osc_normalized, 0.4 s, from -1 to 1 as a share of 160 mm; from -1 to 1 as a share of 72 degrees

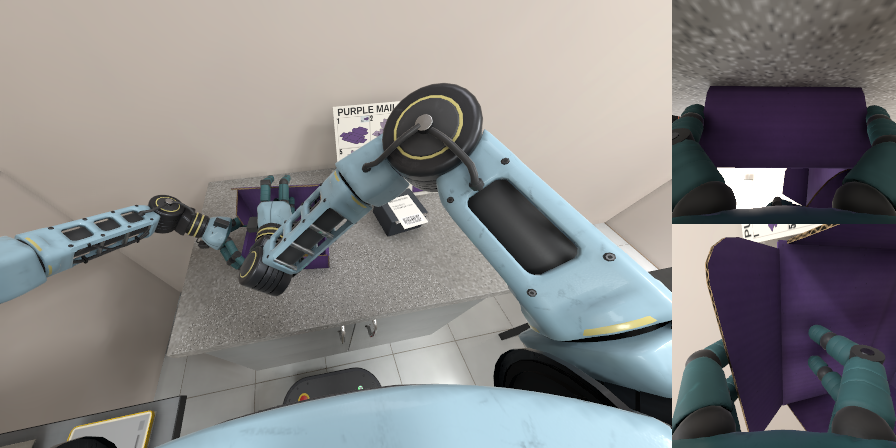R 524 53 201, 99 -10 -12, -12 1 -99, 47, tips 19 -31 131, 19 32 132, -19 34 132, -19 -31 131. L 499 155 37, -8 -76 -65, 99 -10 0, 112, tips 19 81 121, 19 -79 122, -19 -89 117, -19 94 113. Base. Camera 125 -11 571, 60 -10 -79, -16 -99 0

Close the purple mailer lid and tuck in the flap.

[-0.266, 0.029, 0.275, 0.000, 0.039, -0.002, 0.18, 0.000, 0.000, 0.000, 0.000, -0.009, -0.003, 0.000, -0.020, -0.002, 0.000, 0.000, 0.000, 0.000, 0.000, 0.000, 0.000, 0.000, 0.000, -1.00, -0.001, -0.007, 0.001, 0.000, 0.000, 0.000, 0.000, -0.002, -0.008, 0.000, 0.005, -0.007, 0.000, 0.000, 0.000]
